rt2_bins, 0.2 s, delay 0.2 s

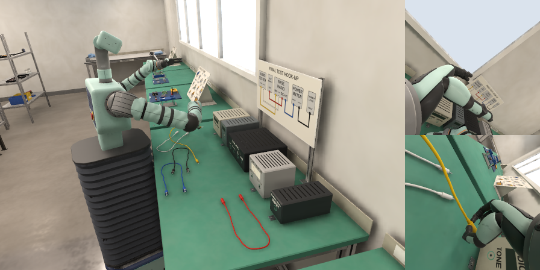R 520 31 894, 23 -6 -97, 26 97 0, 2, tips 16 27 91, 15 47 92, 5 38 53. L 467 195 1311, -2 -98 18, -100 2 3, 81, tips 13 10 103, 18 -89 104, 3 -89 105. Base. Camera -135 -1375 1553, 40 82 -42, 88 -46 -7

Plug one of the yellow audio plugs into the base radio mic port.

0 144 124 127 128 128 135 255 128 128 128 128 128 128 128 128 128 128 128 128 128 128 128 0 128 128 128 128 128 128 128 128 128 128 128 128
